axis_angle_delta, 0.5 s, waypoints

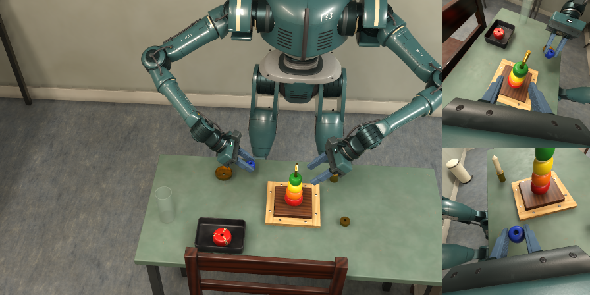R 410 -154 83, 1 73 -68, 100 -2 -1, 31. L 505 47 162, 12 -71 -70, -99 -16 -1, 53. Base. Camera 1668 -62 1464, -69 -10 -72, -11 99 -3

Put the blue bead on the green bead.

right position: 2.2 2.0 12.2; rotation: -0.06 -0.04 -1.00 3.5; gripper: 2.3
left position: 3.1 5.7 -0.1; rotation: 0.34 0.17 0.93 36.1
base: 0.0 0.0 0.0
